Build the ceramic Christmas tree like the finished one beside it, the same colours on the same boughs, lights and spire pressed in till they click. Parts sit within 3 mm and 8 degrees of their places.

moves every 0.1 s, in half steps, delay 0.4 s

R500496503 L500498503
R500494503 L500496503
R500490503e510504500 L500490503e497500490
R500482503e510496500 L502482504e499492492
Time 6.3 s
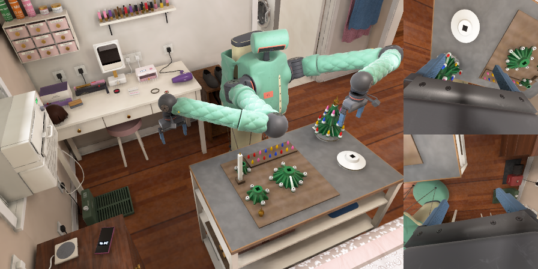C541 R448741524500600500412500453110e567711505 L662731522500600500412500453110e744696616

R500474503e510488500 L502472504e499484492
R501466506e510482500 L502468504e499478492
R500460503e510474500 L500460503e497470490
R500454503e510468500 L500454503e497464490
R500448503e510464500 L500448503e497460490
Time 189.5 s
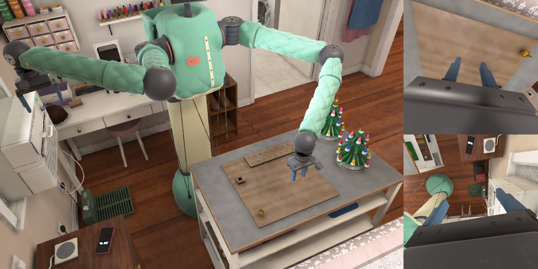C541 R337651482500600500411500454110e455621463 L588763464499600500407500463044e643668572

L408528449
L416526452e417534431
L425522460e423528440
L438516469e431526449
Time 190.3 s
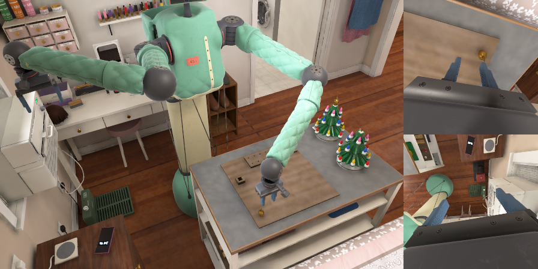C541 R337651482500600500411500454110e456621463 L553775444500600500407500463044e616678544

hold
hold
hold
hold
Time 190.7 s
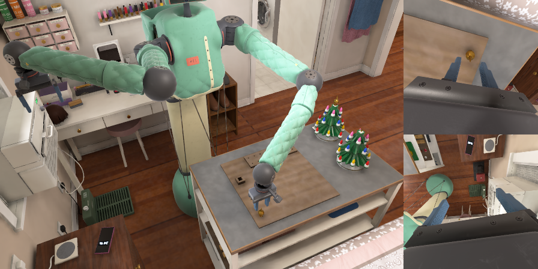C541 R337651482500600500411500454110e456621463 L545777439500600500407500463044e611680541

L503498502
L505498504
hold
hold
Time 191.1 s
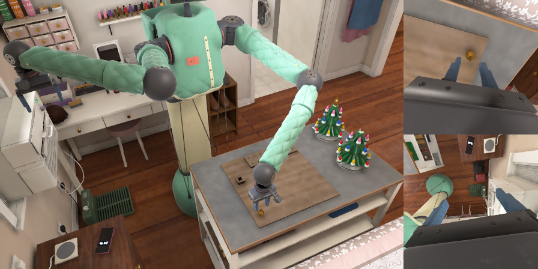C541 R337651483500600500411500454110e456621463 L545777439500600500407500463044e611680541

hold
L499514504
L499534504
L499550504
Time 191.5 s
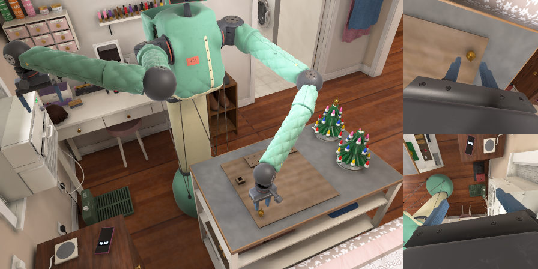C541 R337651482500600500411500454110e456621463 L546778439500600500407500463044e611680541

L499548502500500500500e472536491
L500540503e473530490
L500528503
L503516502
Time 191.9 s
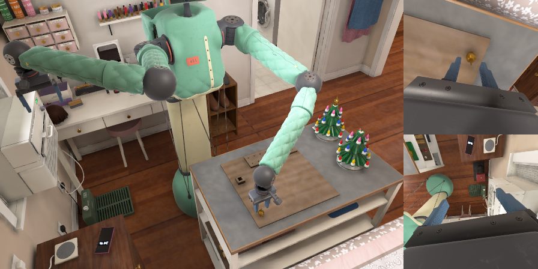C541 R337651483500600500411500454110e456621463 L546783440500600500407500463044e611683541

L500510503
hold
L500498503
L500496503500500500460
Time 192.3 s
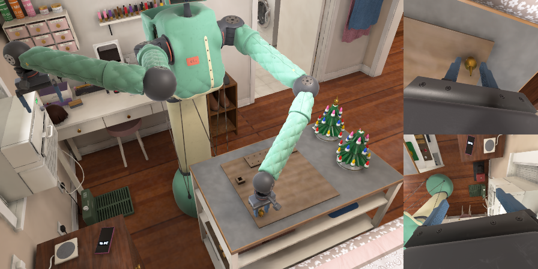C541 R337651482500600500411500454110e456621463 L546790440500600500407500463044e608687540

L500496503500500500460
L500496503500500500460
L500496503500500500467
hold
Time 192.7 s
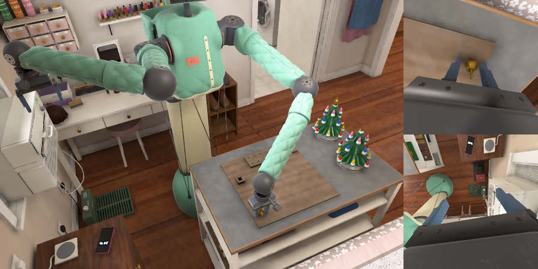C541 R337651483500600500411500454110e456621463 L546792440500600500407500463044e608688540

hold
L500494503
L500478503
L506456505
L527438517e524472511
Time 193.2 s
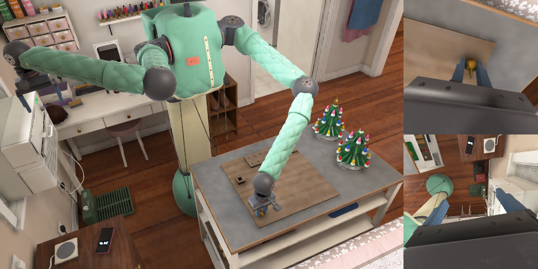C541 R337651482500600500411500454110e456621463 L546792440500600500407500463025e607688540

L553430532e547464527
L575436546e560466540
L588446553e565472550
L593458556e562478554
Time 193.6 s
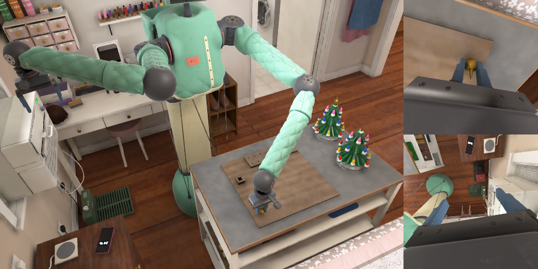C541 R337651482500600500411500454110e456621463 L546788440500600500407500463025e609687541

L592460554e558480556
L594462555e555482556
L594462558e556478562
L594460558
